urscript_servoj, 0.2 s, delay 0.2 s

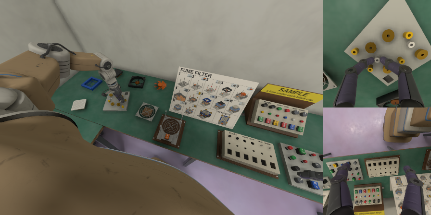R joints 147 59 -129 135 -80 27 69, 271 -364 312, 0 0 -100, 0 100 0, 126, tips 0 -74 146, 0 74 147. L joints 75 56 -109 63 -58 6 -1, 372 527 34, 0 1 -100, 19 98 0, 12, tips 0 15 146, 0 -14 147. Torso joints 586. Base. Head 28 55. Camera 80 34 645, 50 27 -82, 47 -88 0
servoj([2.5700, 1.0377, -2.2584, 2.3613, -1.3921, 0.4627, 1.1980]) # right
rq_move(0) # right
set_thumb([0.000, -0.074, 0.146]) # right
set_index([0.000, 0.074, 0.147]) # right
servoj([1.3134, 0.9840, -1.9063, 1.0998, -1.0067, 0.1033, -0.0212]) # left
rq_move(231) # left
set_thumb([0.000, 0.015, 0.146]) # left
set_index([0.000, -0.014, 0.147]) # left
set_torso([0.586])
set_base([0.000, 0.000, 0.0000])
set_head([0.4903, 0.9595])

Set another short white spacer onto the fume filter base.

servoj([2.5691, 1.0366, -2.2584, 2.3599, -1.3916, 0.4628, 1.1977]) # right
servoj([1.3117, 0.9828, -1.9067, 1.0971, -1.0041, 0.1029, -0.0219]) # left
rq_move(255) # left
set_thumb([0.000, 0.006, 0.142]) # left
set_index([0.000, 0.000, 0.141]) # left
